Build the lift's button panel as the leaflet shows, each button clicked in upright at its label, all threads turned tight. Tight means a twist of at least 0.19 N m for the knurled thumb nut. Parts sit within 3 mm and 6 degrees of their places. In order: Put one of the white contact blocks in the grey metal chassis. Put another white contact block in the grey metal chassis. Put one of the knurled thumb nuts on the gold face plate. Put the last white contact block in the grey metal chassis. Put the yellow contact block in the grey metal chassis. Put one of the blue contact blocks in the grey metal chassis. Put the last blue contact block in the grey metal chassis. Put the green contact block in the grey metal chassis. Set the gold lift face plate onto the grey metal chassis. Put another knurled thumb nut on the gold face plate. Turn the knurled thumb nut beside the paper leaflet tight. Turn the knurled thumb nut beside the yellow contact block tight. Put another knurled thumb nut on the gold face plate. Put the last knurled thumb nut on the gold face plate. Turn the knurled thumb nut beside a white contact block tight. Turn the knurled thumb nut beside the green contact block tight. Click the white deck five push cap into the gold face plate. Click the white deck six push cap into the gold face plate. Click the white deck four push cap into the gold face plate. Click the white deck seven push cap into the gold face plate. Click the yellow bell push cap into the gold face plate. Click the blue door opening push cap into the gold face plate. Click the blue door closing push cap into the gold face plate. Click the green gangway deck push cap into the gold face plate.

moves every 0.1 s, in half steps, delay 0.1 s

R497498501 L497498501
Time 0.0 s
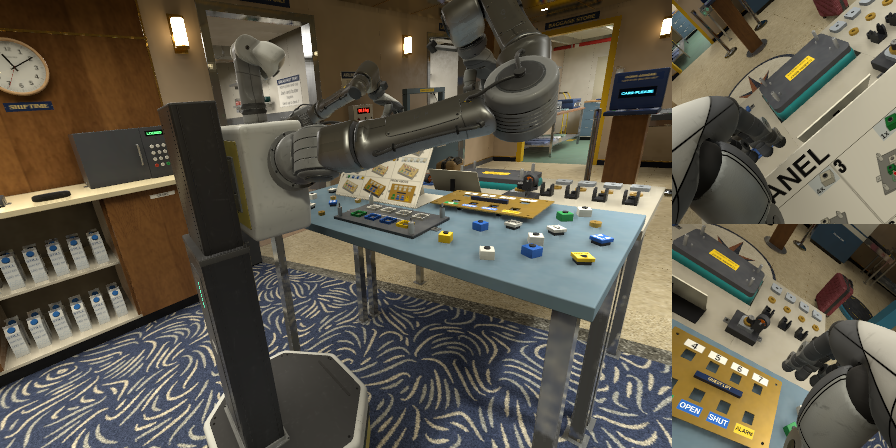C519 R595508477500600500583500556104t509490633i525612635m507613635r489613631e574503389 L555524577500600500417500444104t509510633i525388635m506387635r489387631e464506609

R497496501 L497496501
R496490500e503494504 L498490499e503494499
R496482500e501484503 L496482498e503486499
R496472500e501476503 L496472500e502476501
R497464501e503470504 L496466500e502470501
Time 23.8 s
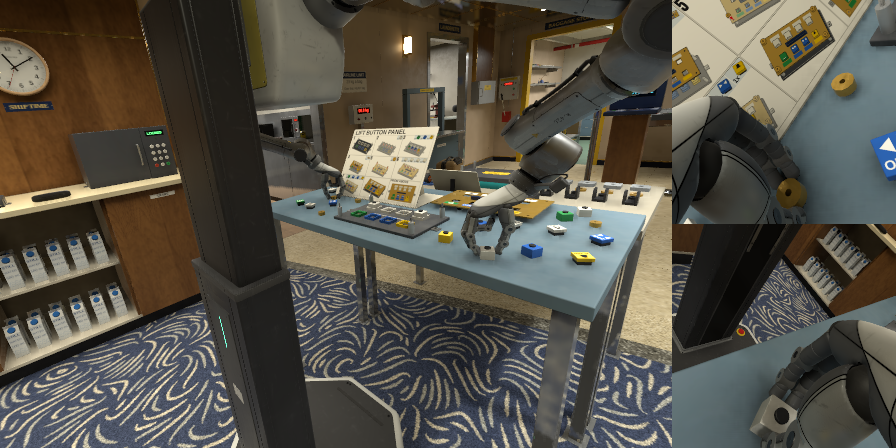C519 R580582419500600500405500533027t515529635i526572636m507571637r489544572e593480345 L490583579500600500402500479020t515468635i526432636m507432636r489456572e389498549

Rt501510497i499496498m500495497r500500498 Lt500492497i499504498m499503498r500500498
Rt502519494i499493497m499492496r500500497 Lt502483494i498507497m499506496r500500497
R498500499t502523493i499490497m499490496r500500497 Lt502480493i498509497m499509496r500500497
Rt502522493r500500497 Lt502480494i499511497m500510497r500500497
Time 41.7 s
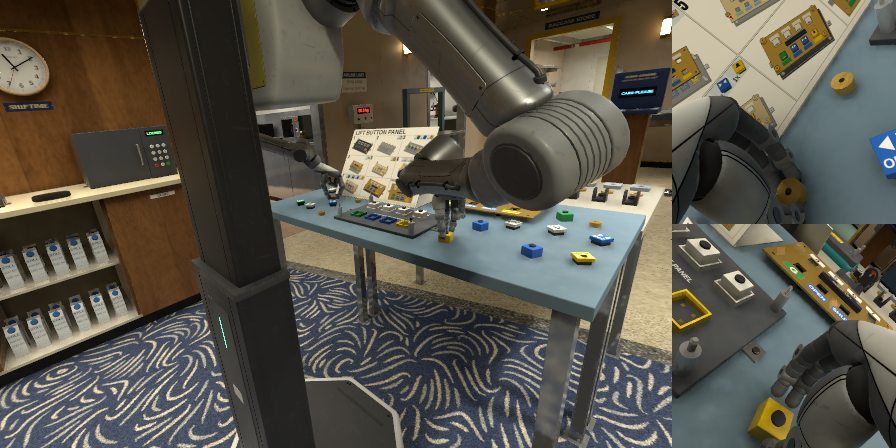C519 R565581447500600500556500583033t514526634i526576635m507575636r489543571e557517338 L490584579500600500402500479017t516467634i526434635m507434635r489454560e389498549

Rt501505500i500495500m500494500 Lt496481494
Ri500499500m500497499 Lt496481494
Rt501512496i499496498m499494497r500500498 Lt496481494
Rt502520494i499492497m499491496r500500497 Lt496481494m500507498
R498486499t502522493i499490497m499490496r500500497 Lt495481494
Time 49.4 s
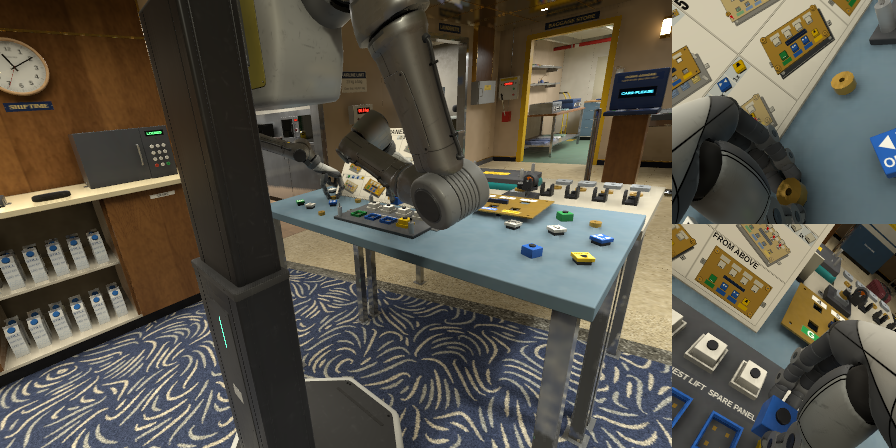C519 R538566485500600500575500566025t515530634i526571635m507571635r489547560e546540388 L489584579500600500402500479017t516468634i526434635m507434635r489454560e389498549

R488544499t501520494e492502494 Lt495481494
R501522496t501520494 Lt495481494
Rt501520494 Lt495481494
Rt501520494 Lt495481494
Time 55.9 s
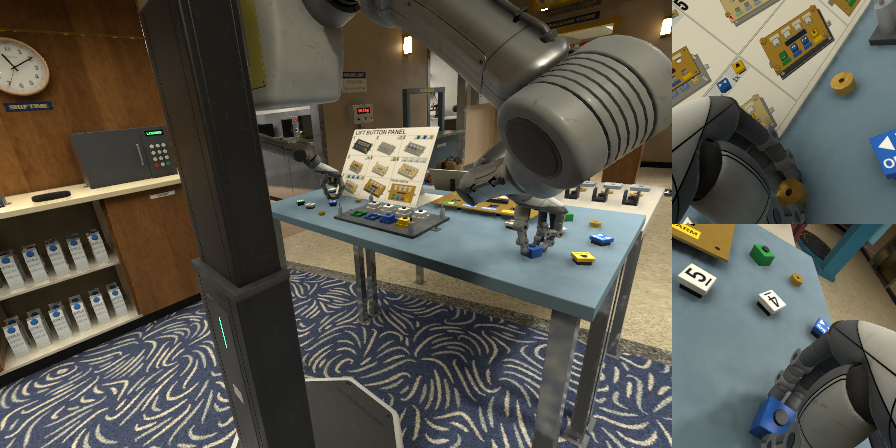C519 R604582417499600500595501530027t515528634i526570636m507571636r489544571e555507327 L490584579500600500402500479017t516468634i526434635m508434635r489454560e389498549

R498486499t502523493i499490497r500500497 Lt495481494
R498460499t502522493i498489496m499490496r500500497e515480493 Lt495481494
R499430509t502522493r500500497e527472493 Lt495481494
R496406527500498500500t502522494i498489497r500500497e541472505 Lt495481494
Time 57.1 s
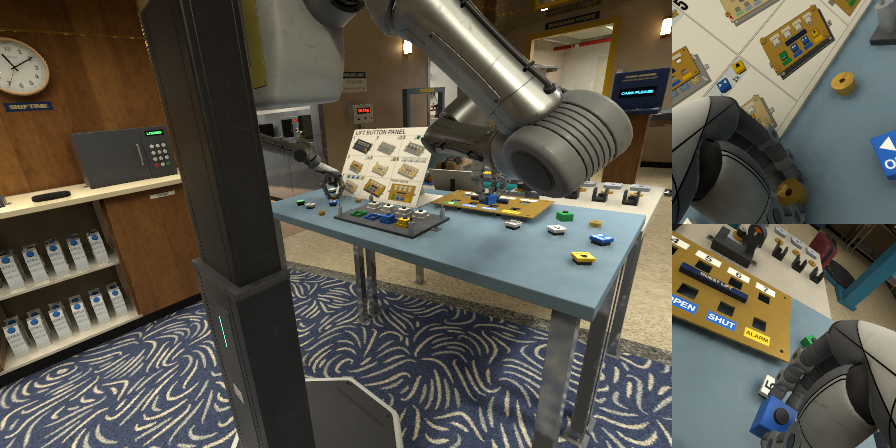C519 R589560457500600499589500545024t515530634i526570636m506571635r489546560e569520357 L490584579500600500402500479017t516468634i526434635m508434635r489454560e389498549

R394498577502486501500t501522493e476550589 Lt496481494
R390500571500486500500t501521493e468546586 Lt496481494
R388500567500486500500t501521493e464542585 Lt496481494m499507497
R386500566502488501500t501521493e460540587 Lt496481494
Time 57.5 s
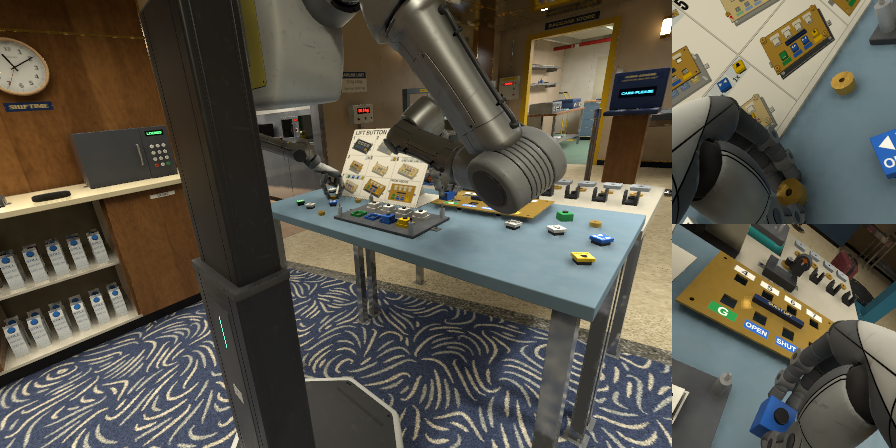C519 R567560473500600499585500553024t515530634i526570636m506570635r489547560e563530375 L490584579500600500402500479017t516468634i526434635m508434635r489454560e389498548

R386498564502488501500t501521494e456536586 Lt496481494
R387500562502486501500t501521494e453530587 Lt496481494
R387504565502486501500t501521494e448524586 Lt496481494
R387512565499486502500t501522494e445520584 Lt496481494
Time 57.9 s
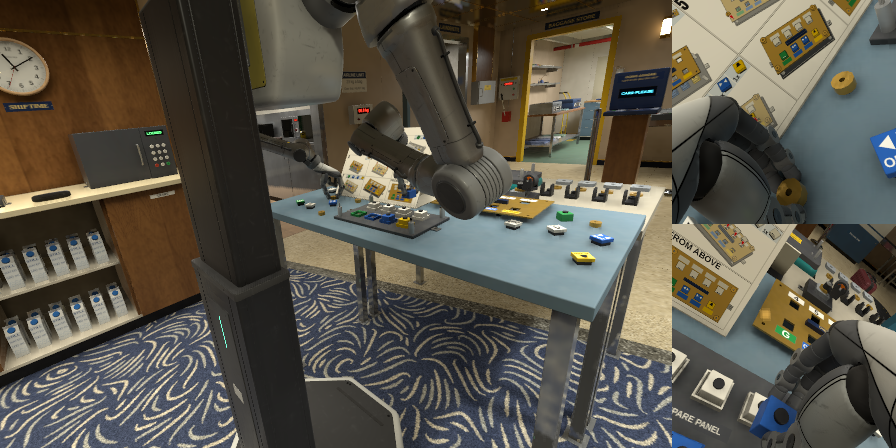C519 R546560485501600500580500560024t515529634i526570636m506570635r489547560e556536389 L490584579500600500402500479017t516468634i526434635m507434635r489454560e389498549

R395528560499488502500t501522494e446516572 Lt496481494
R407548551502488501500t501522494e452512554 Lt495481494
R433562536502492501500t501522493e465510529 Lt495481494
R464564516t501522493e480506508 Lt495481494
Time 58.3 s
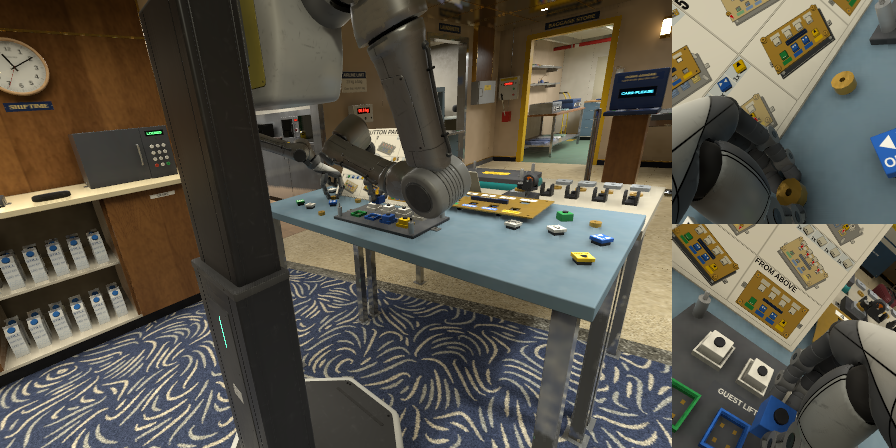C519 R526568498501600499575500566024t515529634i526570636m506570635r489547560e545539403 L490584580500600500402500479017t516468634i526434635m507434635r489454560e389498549

R489548502t501522493 Lt495481494
R500524497t501522493 Lt495481494
Rt501522493 Lt495481494
Rt501521493 Lt495481494
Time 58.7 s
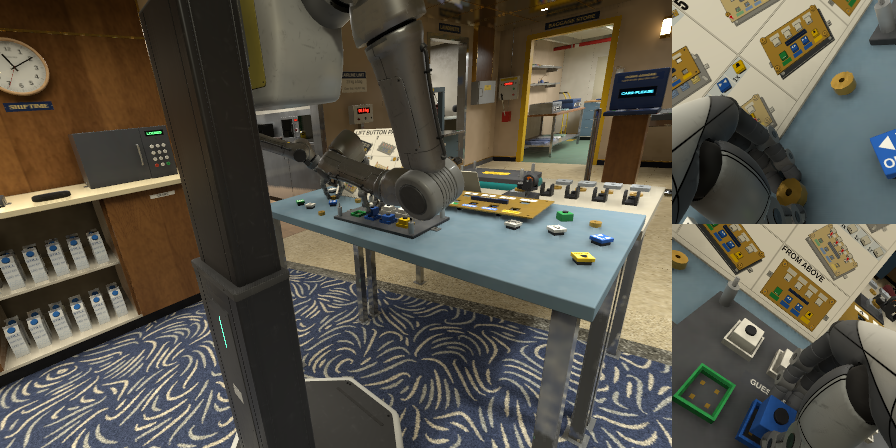C519 R523576499500600499574500567024t515530634i526570636m506570635r489547560e542540404 L490584579500600500402500479017t516468634i526434635m507434635r489454560e389498549

R500498497t501521493 Lt495481494
R500500497t501521493 Lt495481494
R500502497t501521494 Lt495481494
R500506497t500511497i499494498m500495498 Lt495481494
R500510497t500500501i500499500m500499500 Lt495481494
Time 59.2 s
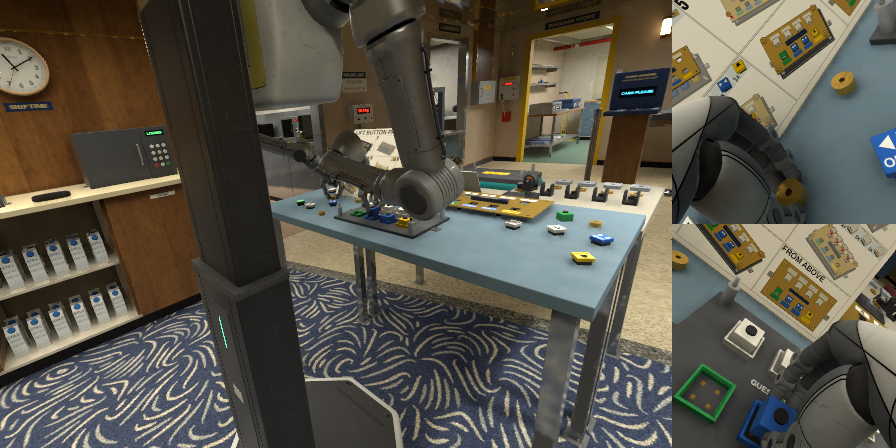C519 R523576499500600500574500567024t515530634i526570636m506570635r489547560e543540404 L490584579500600500402500479017t516468634i526434635m507434635r489454560e389498549

R500512497t500499500i500501500m500501500 Lt495481494
R500512497 Lt495481494
R500508497t500501499i500501500m500501500 Lt495481494
Rt500500499i500501500m500501500 Lt495481494
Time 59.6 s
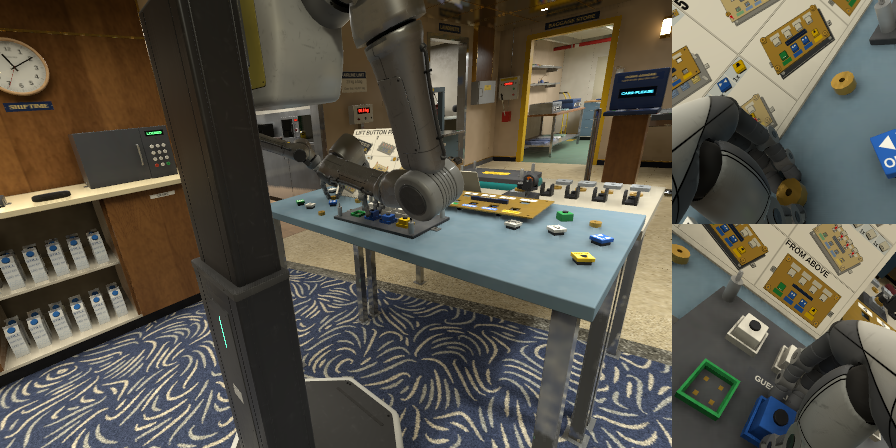C519 R523579499500600499574500567028t515527634i526571636m506572635r489547560e542540403 L490584579500600500402500479017t516468634i526434635m507434635r489454560e389498549

R501500496t499496500i500506500m500505500 Lt495481494
Rt499494500i500507500m500506500r500498505 Lt495481494
R500484497t499496500 Lt495481494
R501460498t500499500r500499506 Lt495481494
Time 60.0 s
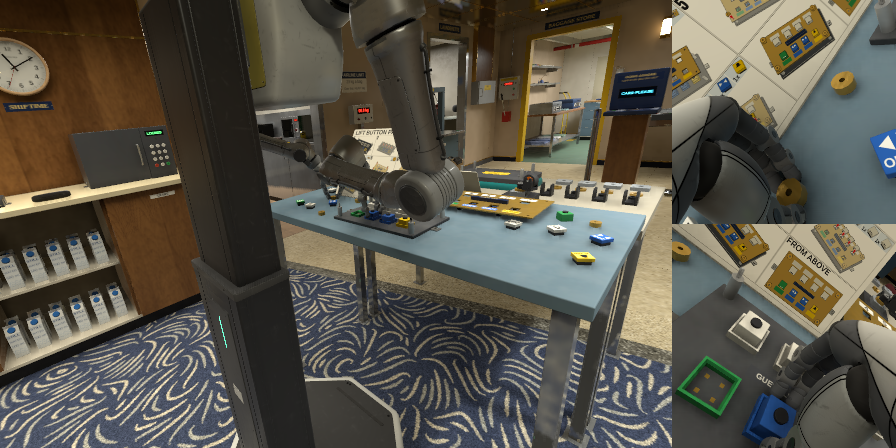C519 R523579499500600500574500567037t514524634i526577636m507576635r489546562e542540403 L490584579500600500402500479017t516468634i526434635m507434635r489454560e389498549

R519438494500504500500r500499506e512494511 Lt495481494
R552430486500510500500e527490504 Lt495481494
R588440477500516500500t500498500i500502499m500502500r500499503e540488489 Lt495481494
R614462468500522500500e546488474 Lt495481494
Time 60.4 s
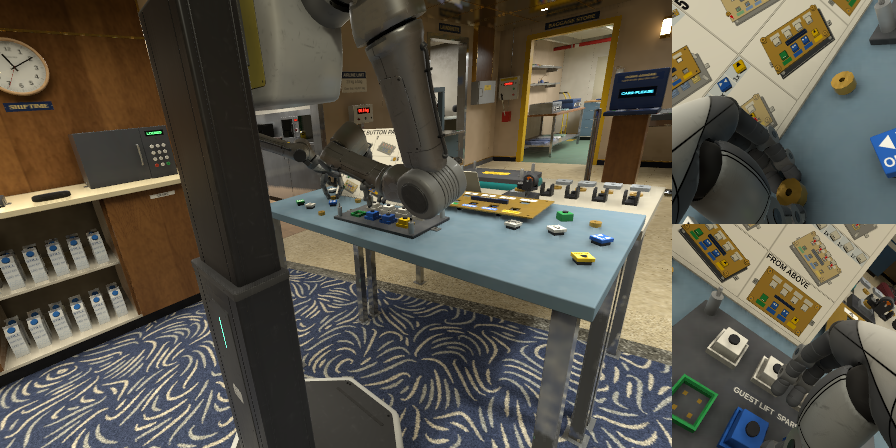C519 R527569498500600500576500564040t514523634i526579636m507578635r489544570e545539404 L489584579500600500402500479017t516468634i526434635m507434635r489454560e389498548

R628482466500524500500i500501500r500499501e547486465 Lt495481494
R630492465500524500500e546484464 Lt495481494
R629498467498524499500e546482464 Lt495481494
R628500466498524499500e543480467 Lt495481494
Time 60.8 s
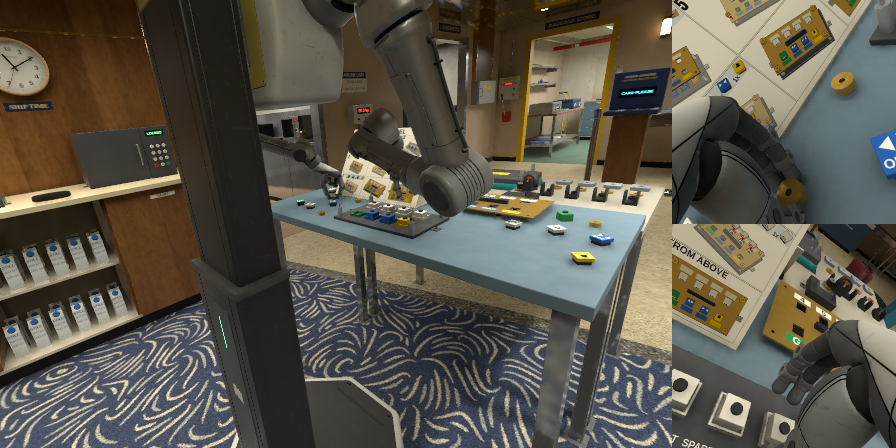C519 R552563492499600500586501552043t514521634i526581635m507580635r489543571e554537397 L490584579500600500402500479017t516468634i526434635m507434635r489454560e389498549

R628500466501524498500e542480469 Lt495481494
R629498467501524498500e541478473 Lt495481494
R630500465501524498500e541478477 Lt495481494
R629498467500524497500e539476483 Lt495481494
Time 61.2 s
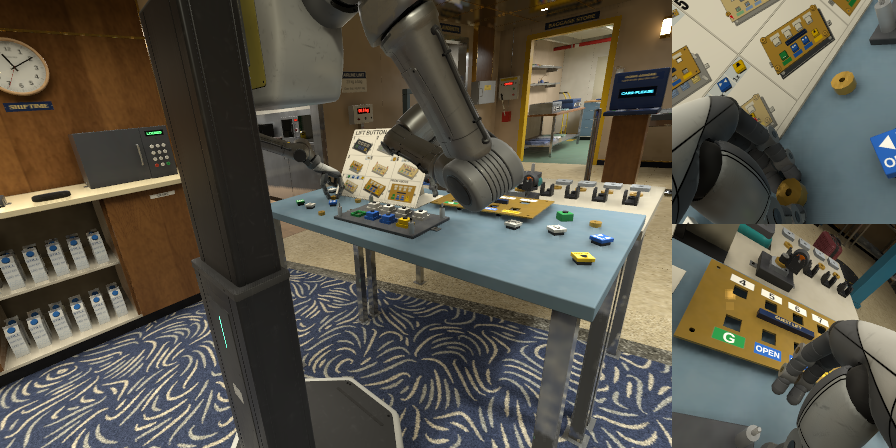C519 R579564485499600500593501536043t514521634i526580636m507580635r489543571e563533390 L490584579500600500402500479017t516468634i526434635m507434635r489454560e389498549

R630500465500524497500e536476487 Lt495481494
R629498467501524498500e537474492 Lt495481494
R628500466501524498500e538474495 Lt495481494
R628498466501524498500 Lt495481494
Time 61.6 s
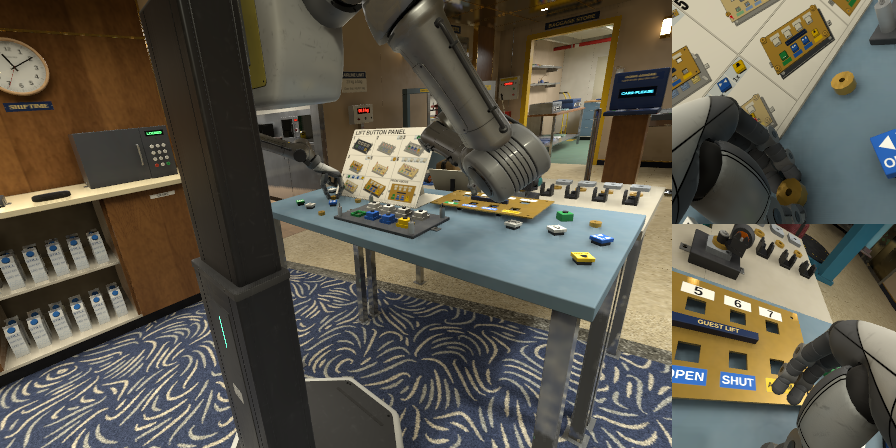C519 R606564479499600500598501520043t514521634i526580636m507580635r489543571e570527386 L490584579500600500402500479017t516468634i526434635m507434635r489454560e389498548

R629500467501524498500 Lt495481494
R629502464500524497500 Lt495481494
R626508467500524497500e538472520 Lt495481494
R621518468501524498500e536470526 Lt495481494
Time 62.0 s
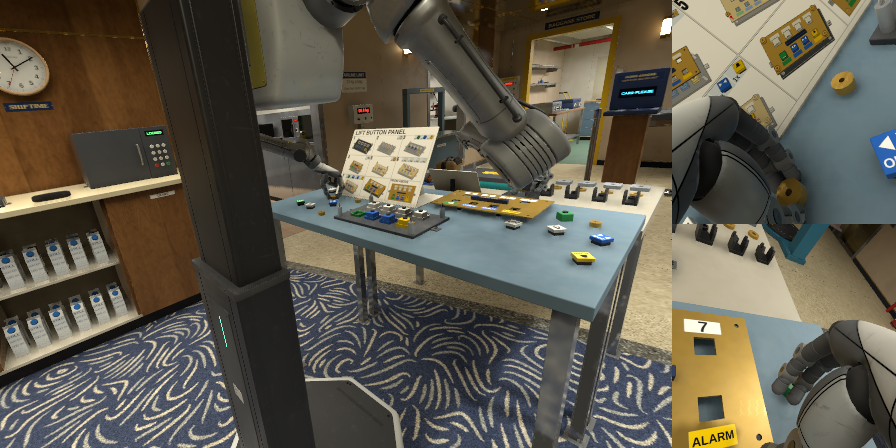C519 R635564471499600500600501501043t514521634i526580636m507580635r489543571e580521388 L490584579500600500402500479017t516468634i526434635m507434635r489454560e389498548

R600528473501520498500 Lt495481494
R568538480501512498500 Lt495481494
R534534490500506497500 Lt495481494
R511516495 Lt495481494
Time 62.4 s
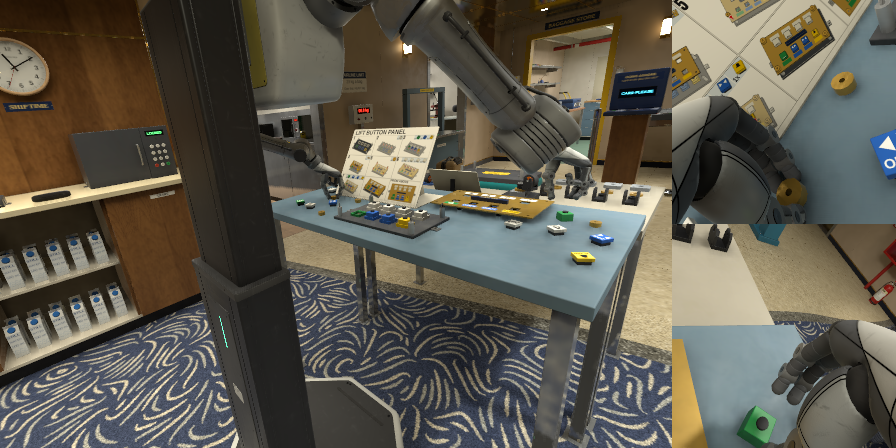C519 R653570467498600500599502489043t514521634i526580636m507580635r489543571e583518392 L490584579500600500402500479017t516468634i526434635m507434635r489454560e389498548

Lt495481494
Lt495481494
R498500499 Lt495481494
R498488499 Lt495481494
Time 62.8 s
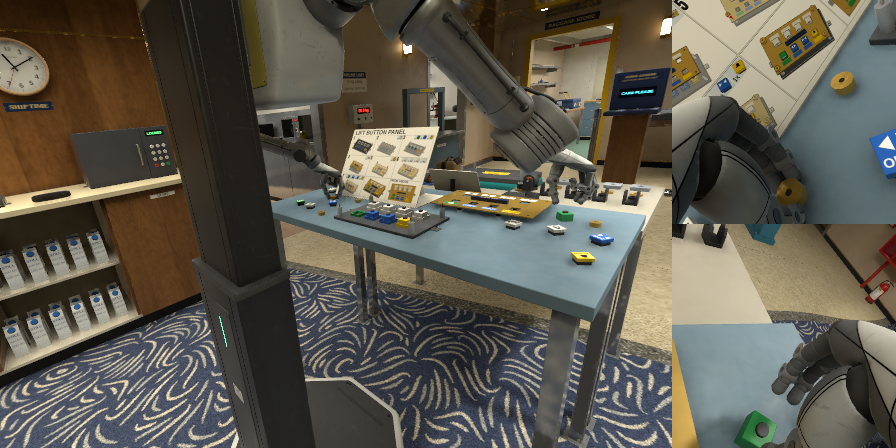C519 R655572466499600500599500488043t514521634i526580636m507580635r489543571e583518392 L490584579500600500402500479017t516468634i526434635m507434635r489454560e389498548

R500468500 Lt495481494
R500442490 Lt495481494
R496422475 Lt495481494
R493412458e519480460 Lt495481494
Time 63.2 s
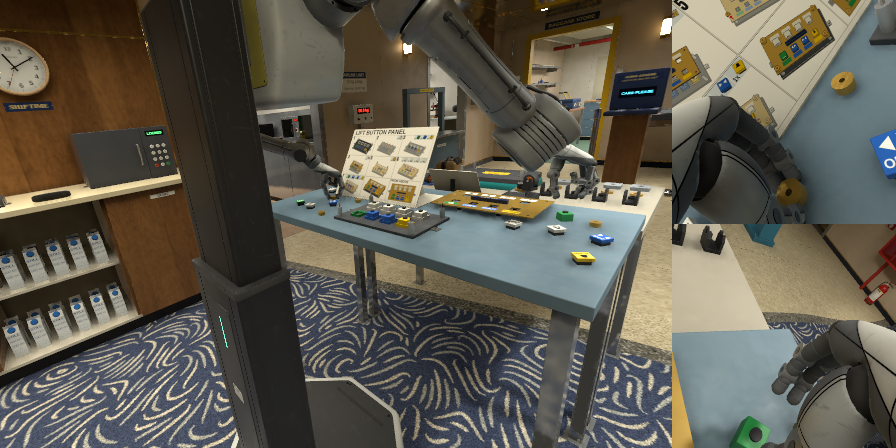C519 R655566466500600500599500489043t514521634i526580636m507580635r489543571e584517391 L490584579500600500402500479017t516468634i526434635m507434635r489454560e389498548

R492412445e519478450 Lt495481494
R494424447e514480453 Lt495481494
R494442457e510484465 Lt495481494
R495464472 Lt495481494
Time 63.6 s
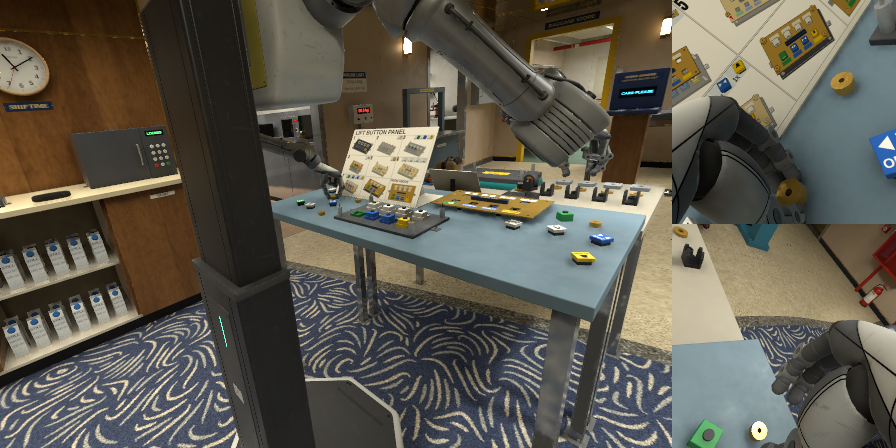C519 R653549457500600500599500489043t514521634i526580636m507580635r489543571e587513381 L490584579500600500402500479017t516468634i526434635m507434635r489454560e389498548

Lt495481494
Lt495481494
Lt495481494
Lt495481494
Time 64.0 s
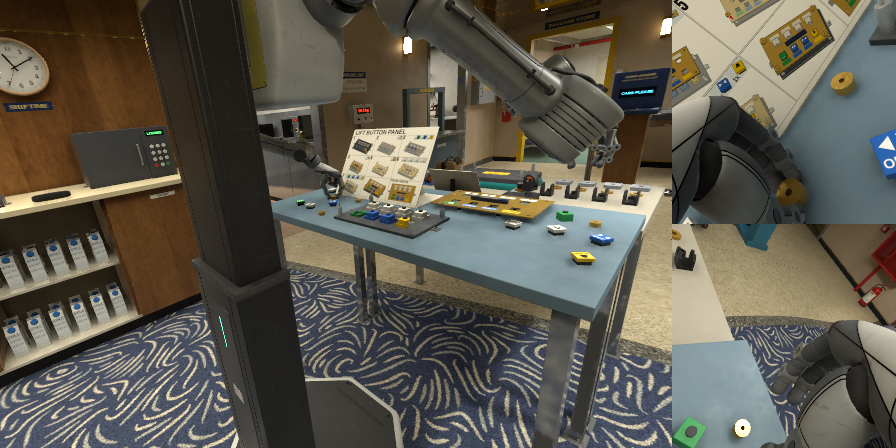C519 R653545453500600500599500489043t514521634i526580636m507580635r489543571e587512378 L490584579500600500402500479017t516468634i526434635m507434635r489454560e389498549

Lt495481494
Lt495481494
R500498497 Lt495481494
Lt495481494
Lt495481494
R500498497 Lt495481494
Lt495481494
R498502499 Lt495481494
R500520507 Lt495481494
R500542517 Lt495481494
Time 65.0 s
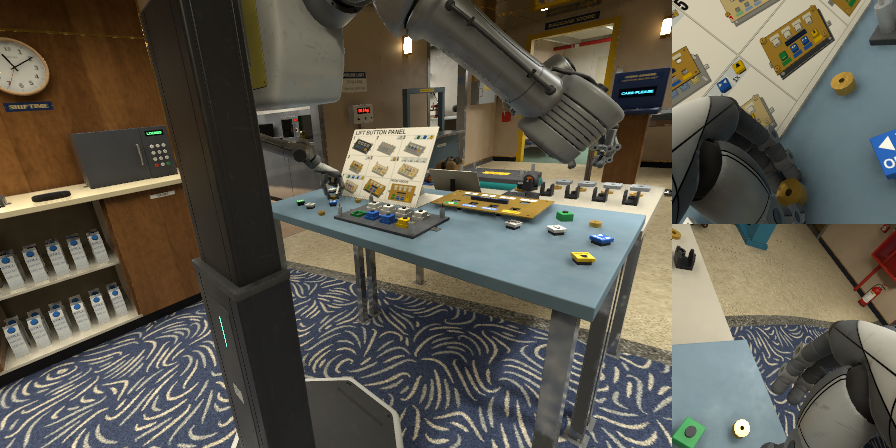C519 R653545453500600500599500489043t514521634i526580636m507580635r489543571e587512379 L490584579500600500402500479017t516468634i526434635m507434635r489454560e389498549

R502560528 Lt495481494
R503570534 Lt495481494
R504576535 Lt495481494
R503576534e488514541 Lt495481494
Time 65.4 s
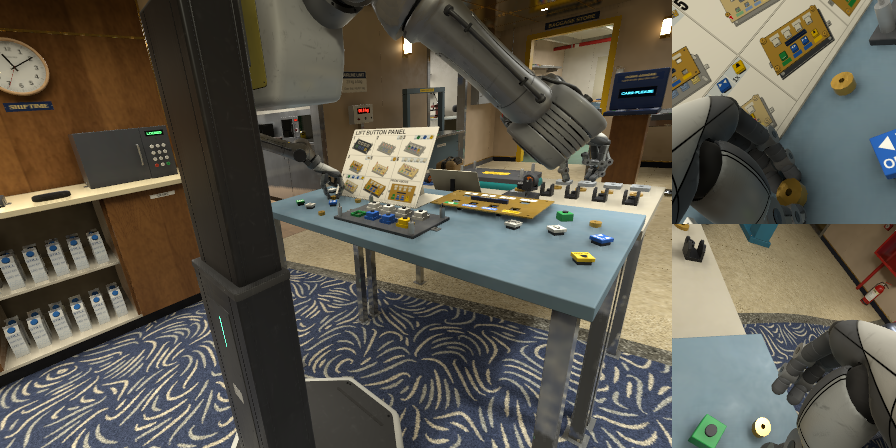C519 R654556459499600500599501488043t514521634i526580636m507580635r489543571e585515384 L490584579500600500402500479017t516468634i526434635m507434635r489454560e389498548

R501564530e492510536 Lt495481494
R501550523e492508531 Lt495481494
R501528513 Lt495481494
R499510504 Lt495481494
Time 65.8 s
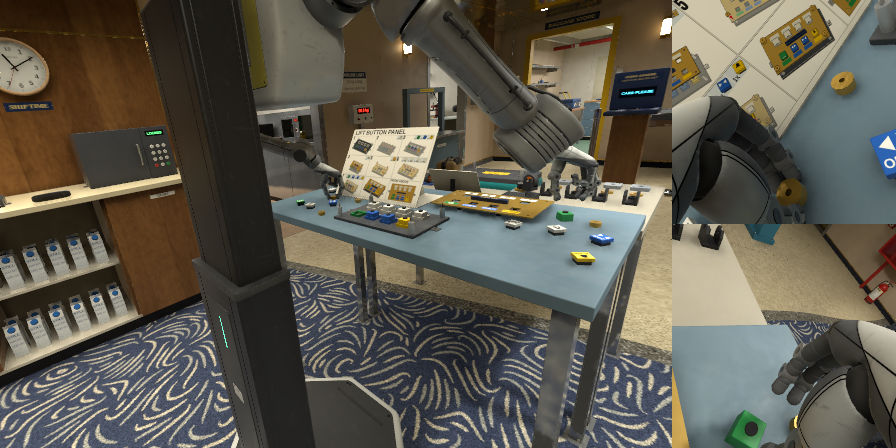C519 R654571465499600500599501489043t514521634i526580636m507580635r489543571e583518392 L490584579500600500402500479017t516468634i526434635m507434635r489454560e389498548

Lt495481494
Lt495481494
Lt495481494
R500498497501498498500 Lt495481494
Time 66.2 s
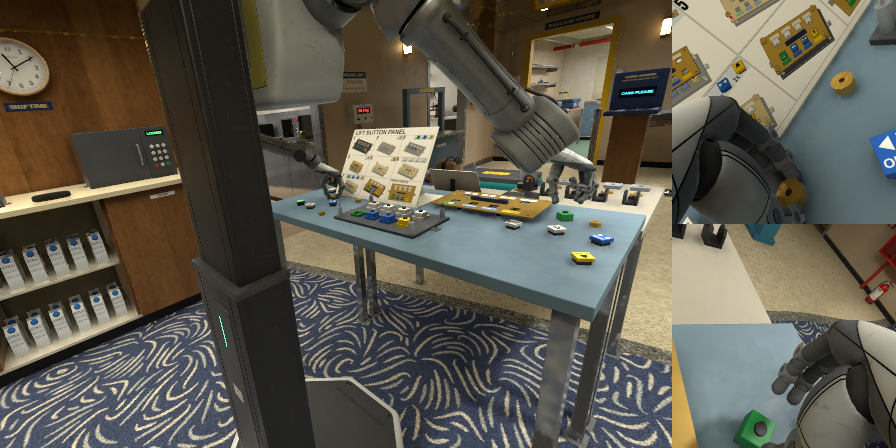C519 R654571466500600500599500489043t514521634i526580636m507580635r489543571e583518392 L490584579500600500402500479017t516468634i526434635m507434635r489454560e389498548

R498496496 Lt495481494
Lt495481494
R500498497 Lt495481494
Lt495481494
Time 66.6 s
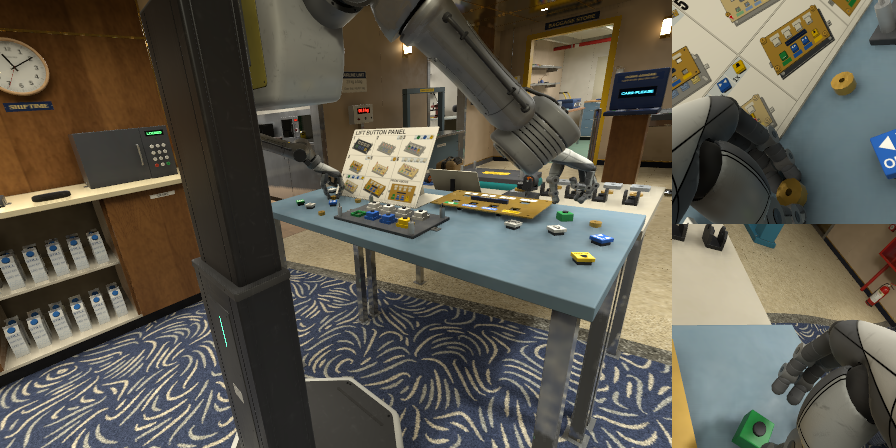C519 R654571466500600500599500489043t514521634i526580636m507580635r489543571e583518391 L490584579500600500402500479017t516468634i526434635m507434635r489454560e389498548

Lt495481494
R500502497 Lt495481494
R500522497 Lt495481494
R498542499500502500500t500502500i500498500m500498500 Lt495481494
R498550499t501505500i500494500m500495500 Lt495481494
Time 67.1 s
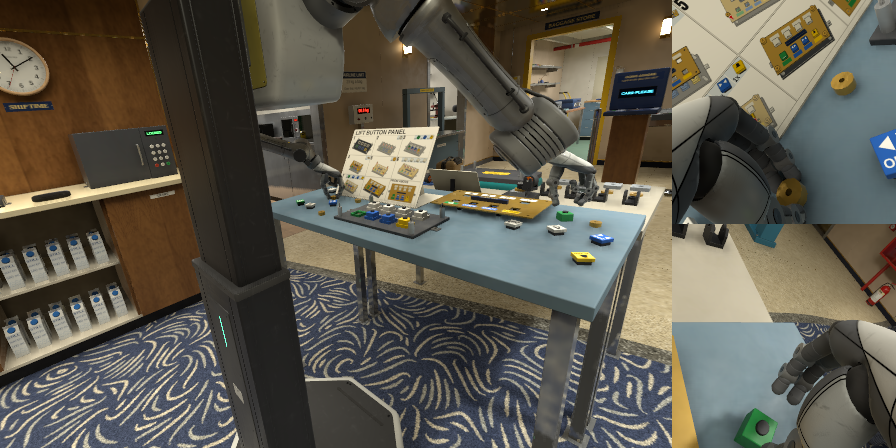C519 R654576466500600500599500489043t514521634i526580636m507580635r489543571e582519392 L490584579500600500402500479017t516468634i526434635m507434635r489454560e389498548

R498542499t501508500i500491500m500492500 Lt495481494
R498524499500500500500t502510501i500490500m500490500 Lt495481494
Rt502509501i500494500m500495500 Lt495481494
Rt500499500i500498500m500499500 Lt495481494
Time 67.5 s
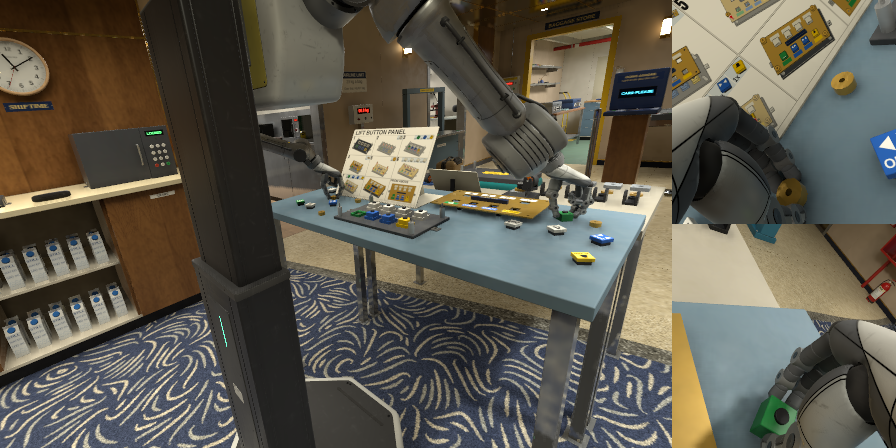C519 R654582466500600500599500489027t515528635i526571636m507572636r489543571e580521394 L490584579500600500402500479017t516468634i526434635m507434635r489454560e389498548

Rt500507497i499495498m500496498r500500499 Lt495481494
Rt501516495i498491497m500492496r500500497 Lt495481494i498511495
R500494497t502522493i498490497m500490496r500500497 Lt495481494
R500472497t502521494r500500497 Lt495481494
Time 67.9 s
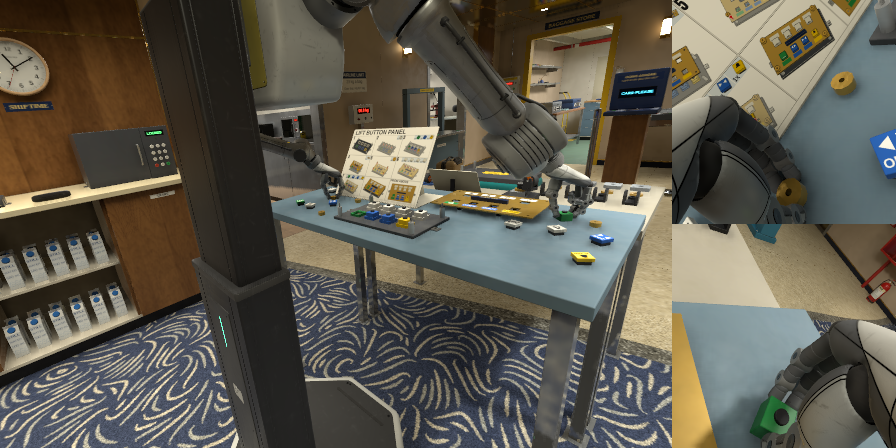C519 R654582466500600500599500489025t515529634i525570635m507570635r489543569e580521394 L490584579500600500402500479017t516468634i526435635m507434635r489454560e389498548

R496446499500498500500t502521494i499489497m499490497r500500497 Lt495481494
R477420505500488500500t502521494r500500497e517484476 Lt495481494
R452410512500476500500t502521494r500500497e516484464 Lt495481494
R419422521500462500500t502521494r500501497e505490455 Lt495481494
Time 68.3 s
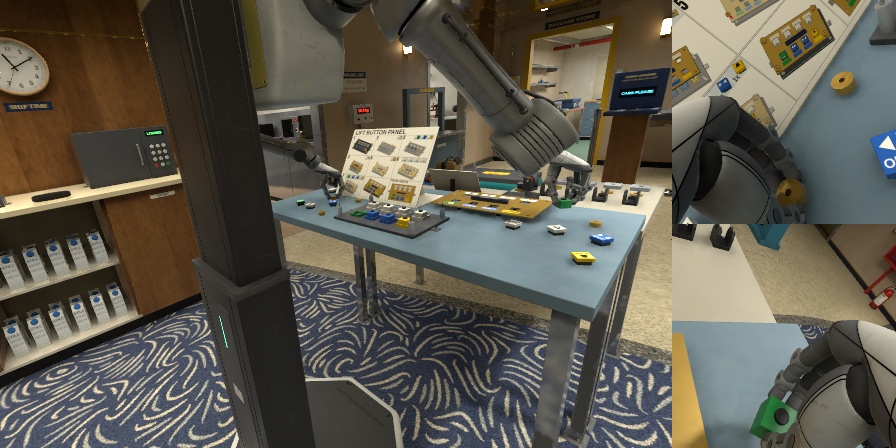C519 R651570467500600500600500494025t515529634i526570635m506570635r489543565e582519391 L490584579500600500402500479017t516468634i526435634m507434635r489454560e389498548

R393446529499450502500t502521494r500501497e497498456 Lt495481494
R380470534499442502500t502521494e492502460 Lt495481494
R376486537499438502500t502521494r500501498e491502464 Lt495481494
R376496537500438503500t502521494e492502470 Lt495481494
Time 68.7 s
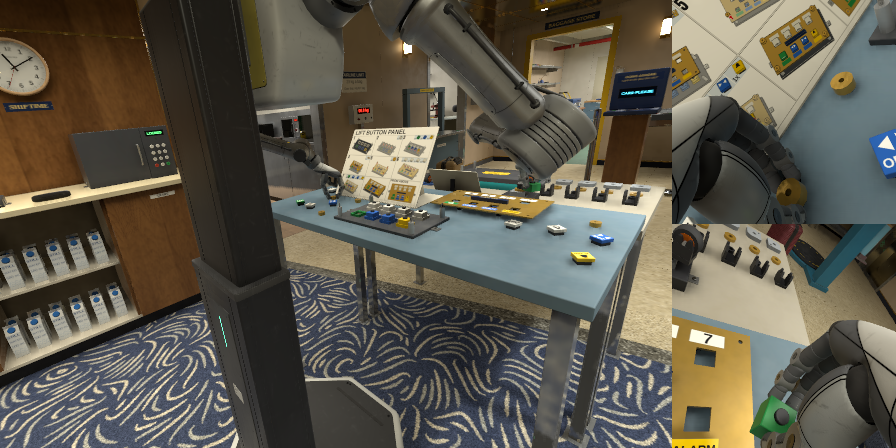C519 R630560473501600500596499529025t515529634i526570635m506570635r489544562e581518382 L490584579500600500402500479017t516468634i526435634m507434635r489454560e389498548

R373498537500438503500t502521494r500501499e495500477 Lt495481494
R373500537500438503500t501521494r500502499e498498486 Lt495481494
R371500536500438503500t501521494e502498494 Lt495481494
R373502537500438503500t501521494e503498502 Lt495481494
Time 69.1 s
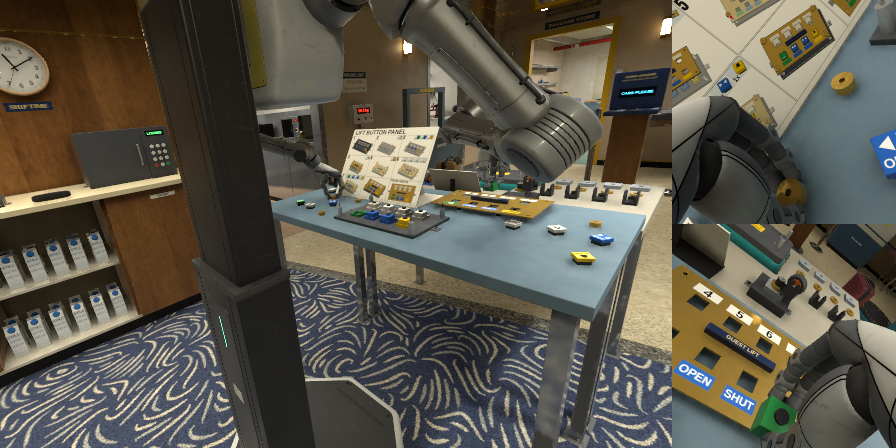C519 R605559482501600499575500566025t515529634i526570635m506570635r489546560e580518377 L490584579500600500402500479017t516468634i526435634m507434635r489454560e389498548

R373500537500438503500t501521493e506496512 Lt495481494
R373500537500438503500t501521493e509494521 Lt495481494
R373500537502438501500t501521494e513496529 Lt495481494
R373500537500438503500t501521494e514496539 Lt495481494
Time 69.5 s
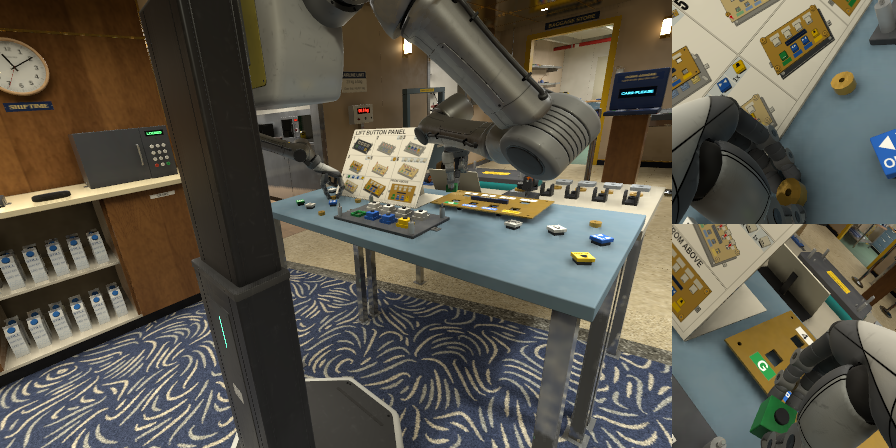C519 R579560490501600499540500592024t515529634i526570635m506570635r489547560e581518378 L490584579500600500402500479017t516468634i526435634m507434635r489454560e389498548

R373498537500438503500t501521494e513496551 Lt495481494
R373498537500438503500t501521494e513492561 Lt495481494
R373498537500438503500t501521494 Lt495481494
R373500537500438503500t501521494 Lt495481494
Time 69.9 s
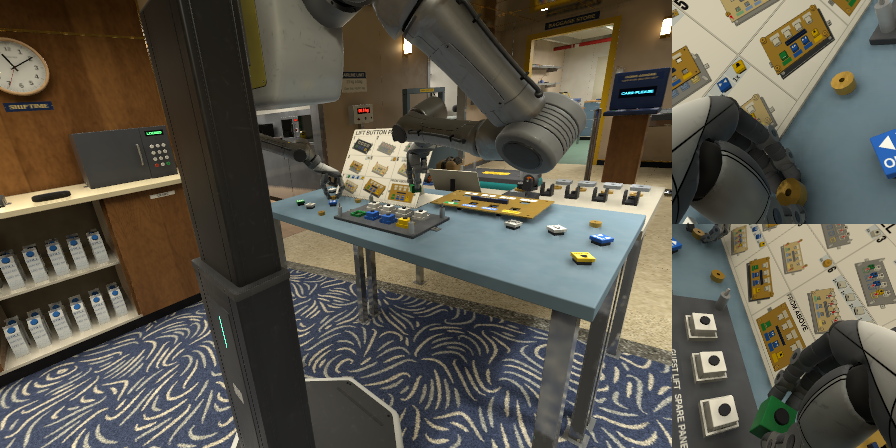C519 R554560498501600500498500600024t515529634i526570635m506570635r489547560e583517388 L490584579500600500402500479017t516468634i526435634m507434635r489454560e389498548

R374502535500438503500t501521494 Lt495481494i498511497
R374508535500438503500t501521494 Lt495481494
R377518535500438503500t501521494 Lt495481494
R389540531502446501500t501521494 Lt495481494
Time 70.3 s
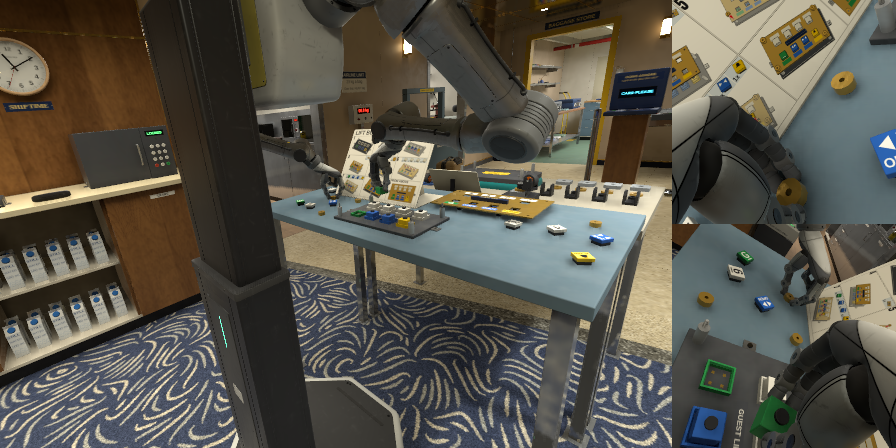C519 R528561506501600500456501590024t515529634i526570635m506570635r489547560e584516405 L490584579500600500402500479017t516468634i526434635m507434635r489454560e389498548

R407558527502454501500t501521494 Lt495481494
R441564514500472503500t501521494 Lt495481494
R472556505500486503500t501521494 Lt495481494
R494536498t501521494 Lt495481494
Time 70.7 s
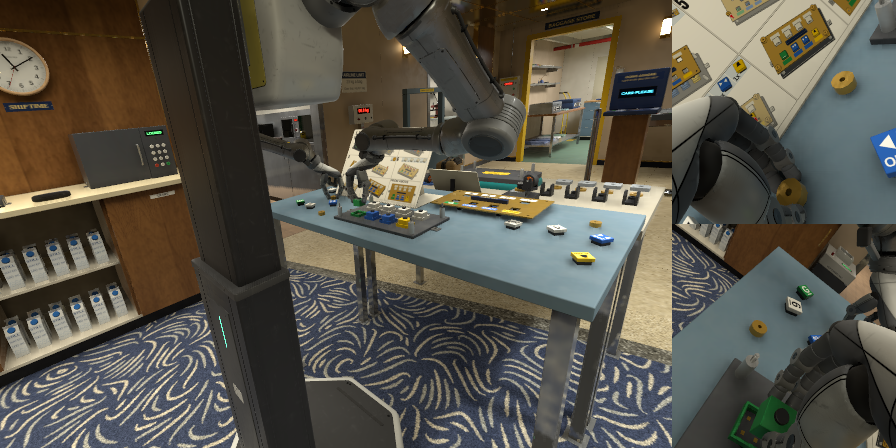C519 R512572511500600499434501575024t515529634i526570635m506570635r489547560e580516420 L490584580500600500402500479017t516468634i526434635m507434635r489454560e389498548

Rt501521494 Lt495481494
Rt501521494 Lt495481494
Rt501521494 Lt495481494
R498500499t501521494 Lt495481494
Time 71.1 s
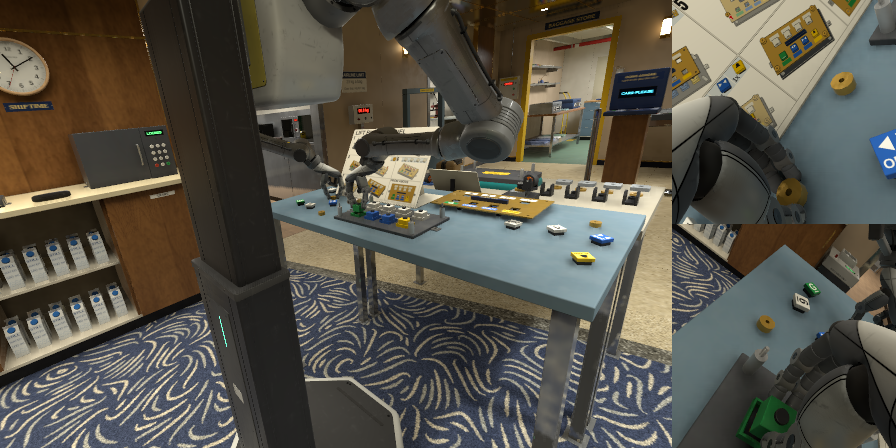C519 R512575511500600500433500574024t515529634i526570635m506570635r489547560e578517420 L490584579500600500402500479017t516468634i526434635m507434635r489454560e389498548

R496502499500502500500t501521494 Lt495481494
R496506499500504500500t500516496i499492498m500493497 Lt495481494
R497510498t500505499i500497499m500497499 Lt495481494
R500512497t500499500i500501500m500501500 Lt495481494
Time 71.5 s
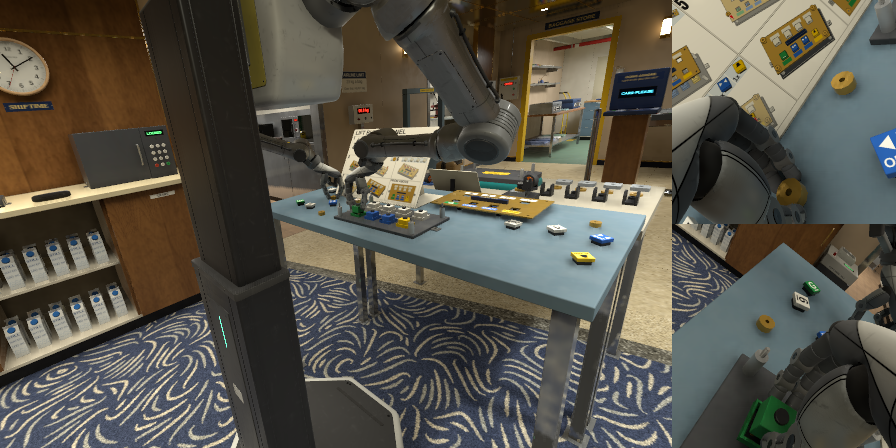C519 R511577511500600500434500575025t515528634i526570635m507570635r489547560e577519420 L490584579500600500402500479017t516468634i526434635m507434635r489454560e389498548

R500512497 Lt495481494
R500510497i500501500m500501500 Lt495481494
R500506497t500500499i500501500m500501500 Lt495481494
Rt500498500i500503500m500503500 Lt495481494
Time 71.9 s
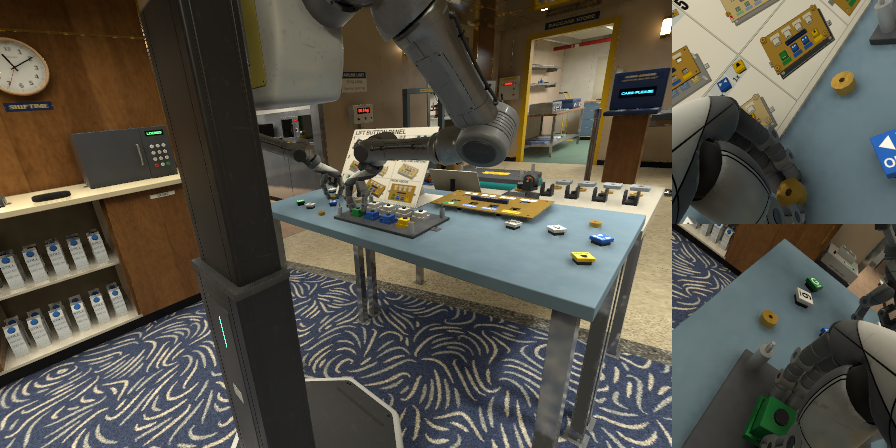C519 R511579511500600500434500575029t515527634i526572636m507572636r489547560e576519420 L490584579500600500402500479017t516468634i526434635m507434635r489454560e389498548

Rt499494500i500507500m500506500r500499503 Lt495481494
R500494497r500497506 Lt495481494
R501472498t500498500r500497507 Lt495481494
R507448497501502498500r500498507 Lt495481494
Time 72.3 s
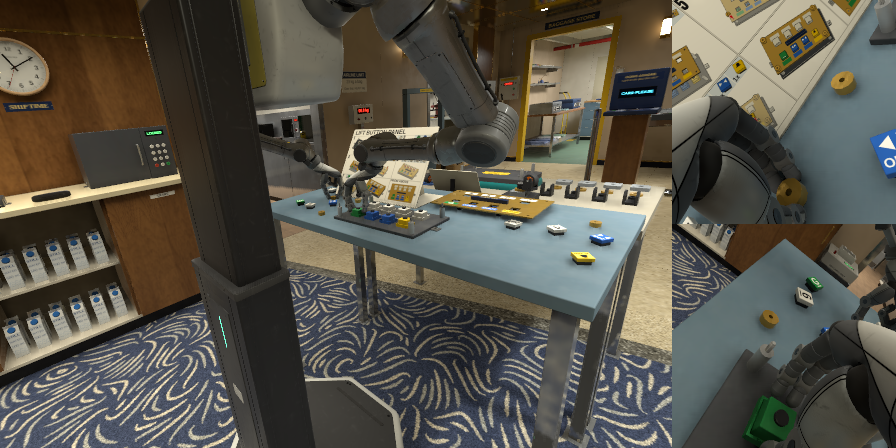C519 R511579511500600500434500575040t514522634i526578636m507578636r489544565e576519420 L490584579500600500402500479017t516468634i526434635m507434635r489454560e389498548

R536432498501510498500m500501500 Lt495481494
R570430498500518500500t500499500i499501500m500502500r500500503 Lt495481494
R603448497499526502500t499495500i499505500m500505500 Lt495481494
R622470498500530500500t499492500i500508500m500508500 Lt495481494
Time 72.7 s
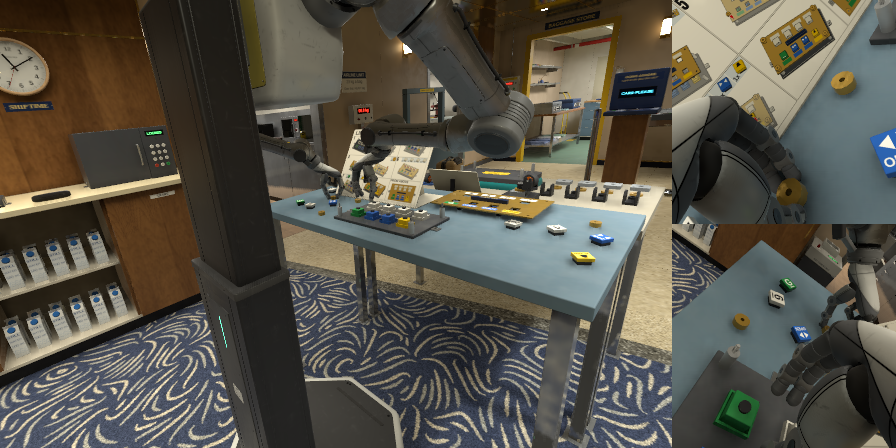C519 R521566511500600500441500581041t514522634i526579636m507580636r489543571e582515418 L490584579500600500402500479017t516468634i526434635m507434635r489454560e389498548

R632488498500534500500t498490500i500510500m500510500 Lt495481494
R632496498500534500500t498490500i500511500m500511500 Lt495481494
R632498498498534499500t498489500i500511500m500511500 Lt495481494
R632498498500534497500t498489500i500511500m500511500 Lt495481494
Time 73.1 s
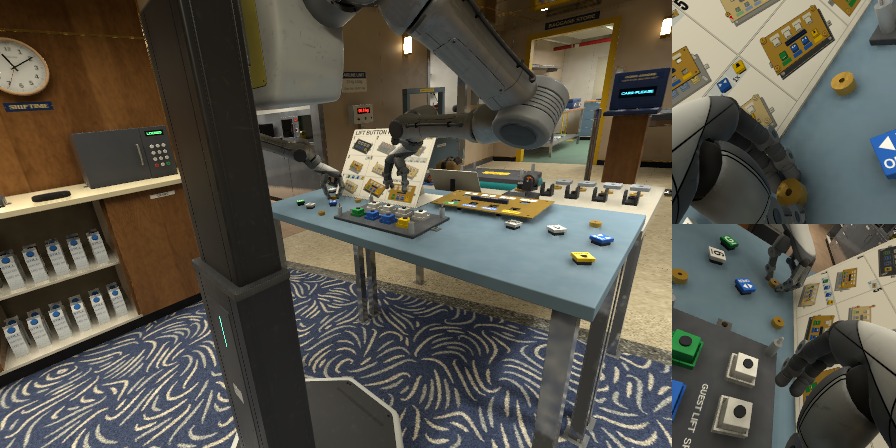C519 R548563511499600500462500592066t512510634i525593636m507593636r489543571e589510408 L490584579500600500402500479017t516468634i526434635m507434635r489454560e389498548

R632498498501534498500 Lt495481494
R632500498501534498500 Lt495481494
R633498499501534498500 Lt495481494
R632498498501534498500 Lt495481494
